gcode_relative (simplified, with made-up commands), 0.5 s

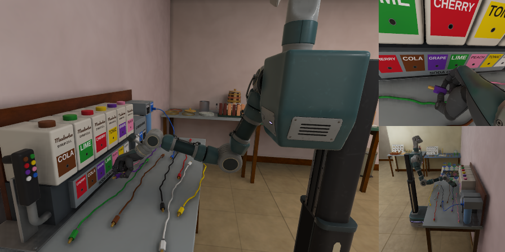R 622 -167 871, 20 42 -89, 89 -46 -2, 3, tips 18 34 107, 18 59 107, 6 44 63, -10 41 57, -21 40 52. Base. Camera 260 577 1290, 10 -97 -23, -99 -11 3

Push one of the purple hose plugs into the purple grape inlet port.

G91 G1 X-23.4 Y0.2 Z20.2 A1.7 B1.6 C-20.6 S0.0
M100 (little) -0.6 1.3 -1.1
